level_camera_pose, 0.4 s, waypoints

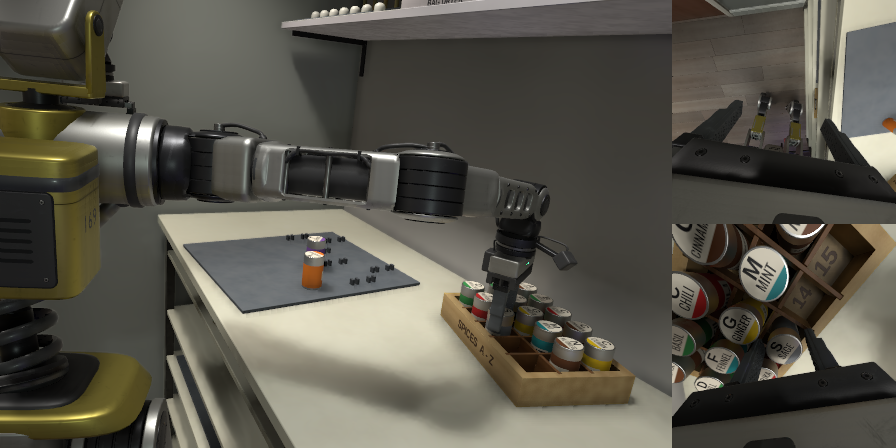R 324 371 817, 0 100 0, -56 0 -83, 56. L -459 173 1034, 0 100 0, 99 0 14, 110. Base. Camera 444, 3 27 96, 100 -10 0
R581593454500600500444500417056 L385543509500600500599500514110 B500500500

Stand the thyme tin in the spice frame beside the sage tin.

R581588454500600500444500417056
